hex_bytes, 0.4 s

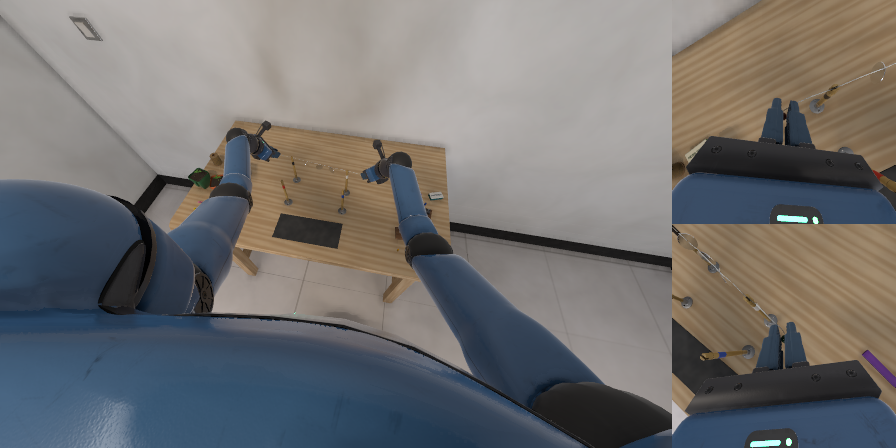R 121 697 629, -34 79 51, 83 0 56, 10. L -262 698 753, 32 78 54, 65 24 -72, 10. Camera 1652, 0 87 50, 100 0 0

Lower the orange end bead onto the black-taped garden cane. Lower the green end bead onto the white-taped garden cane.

800800800800800800FFF800800800800800800FFF
